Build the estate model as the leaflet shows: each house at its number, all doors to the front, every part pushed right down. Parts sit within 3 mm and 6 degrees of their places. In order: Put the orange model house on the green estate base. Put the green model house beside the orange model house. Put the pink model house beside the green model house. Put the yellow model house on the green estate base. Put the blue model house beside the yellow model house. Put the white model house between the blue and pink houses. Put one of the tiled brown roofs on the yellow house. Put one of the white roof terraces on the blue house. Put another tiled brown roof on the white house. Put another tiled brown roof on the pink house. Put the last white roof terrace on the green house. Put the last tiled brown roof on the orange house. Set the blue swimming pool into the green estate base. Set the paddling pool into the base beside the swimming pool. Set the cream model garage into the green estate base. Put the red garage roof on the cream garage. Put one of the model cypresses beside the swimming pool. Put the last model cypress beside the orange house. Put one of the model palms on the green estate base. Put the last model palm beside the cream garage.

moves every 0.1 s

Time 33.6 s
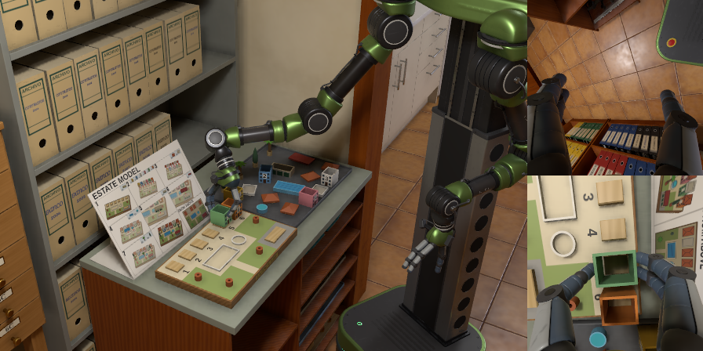C531 R467802699481592466413500550051t500466645i512534646m488534646e546735741 L625813638463590477577543546126t500575645i512426647m488426647e707737682

hold
hold
R501499500501500501500
R501500500
R501502500
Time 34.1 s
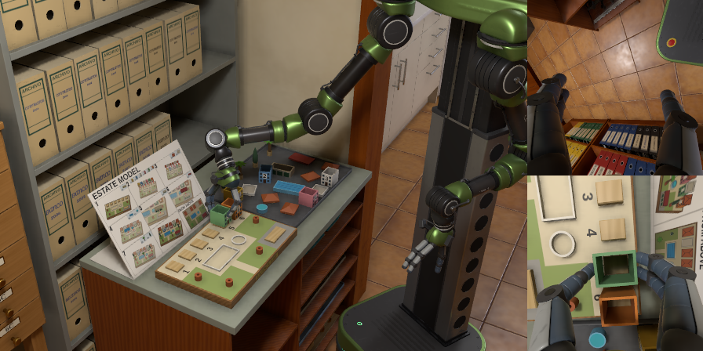C531 R467803699480592467413499550051t500466645i512534646m488534646e546735741 L625813638463590477577543546126t500575645i512426647m488426647e707737682

R501504500
R501505500
R501505500501500500500
R501505500
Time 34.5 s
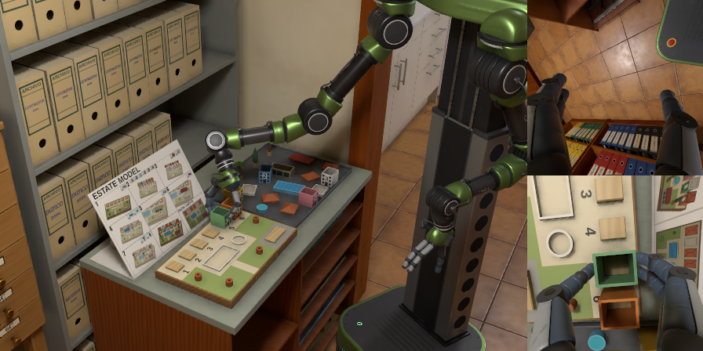C531 R467804699480592467413499550051t500466645i512534647m488534646e545735741 L625813638463590477578543546126t500575645i512426647m488426647e707737682

R501504500
R501503500
R501502500
hold
